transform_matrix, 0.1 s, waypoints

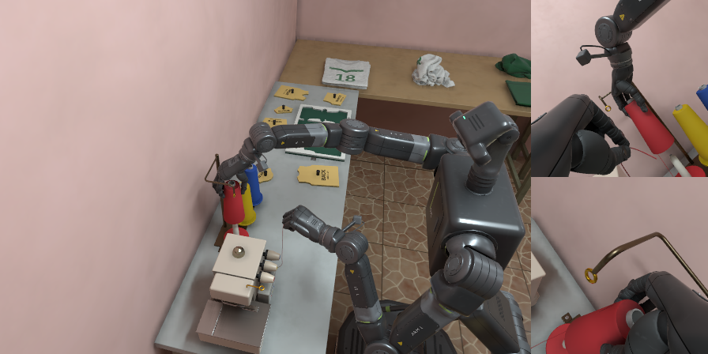R 697 10 256, 0 0 -100, 91 42 0, 48, tips 15 15 124, 21 77 126, 4 79 126, -12 70 122, -27 73 109. L 500 89 256, 69 -27 -67, -62 25 -74, 0, tips 15 -42 124, 17 -51 125, 6 -45 63, -10 -43 56, -22 -42 51. Base. Camera 362 848 1127, 19 -72 -67, -97 -25 -1
right matrix: -0.420 0.908 0.002 0.697 0.908 0.420 -0.002 0.010 -0.003 0.001 -1.000 0.256; gripper: 0.048; thumb: 0.015 0.015 0.124; index: 0.021 0.077 0.126; middle: 0.004 0.079 0.126; ring: -0.012 0.070 0.122; little: -0.027 0.073 0.109
left matrix: -0.364 -0.623 0.693 0.500 -0.932 0.245 -0.268 0.089 -0.003 -0.743 -0.669 0.256; gripper: 0.000; thumb: 0.015 -0.042 0.124; index: 0.017 -0.051 0.125; middle: 0.006 -0.045 0.063; ring: -0.010 -0.043 0.056; little: -0.022 -0.042 0.051
base: 0.000 0.000 0.000

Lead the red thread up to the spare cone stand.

right matrix: -0.418 0.908 0.004 0.697 0.908 0.418 0.000 0.010 -0.002 0.004 -1.000 0.257; gripper: 0.033; thumb: 0.017 0.049 0.115; index: 0.021 0.058 0.122; middle: 0.004 0.066 0.123
left matrix: -0.364 -0.623 0.693 0.500 -0.932 0.246 -0.268 0.089 -0.003 -0.743 -0.670 0.256; thumb: 0.016 -0.051 0.121; index: 0.019 -0.041 0.122; middle: 0.006 -0.044 0.063; ring: -0.010 -0.043 0.055; little: -0.021 -0.041 0.051
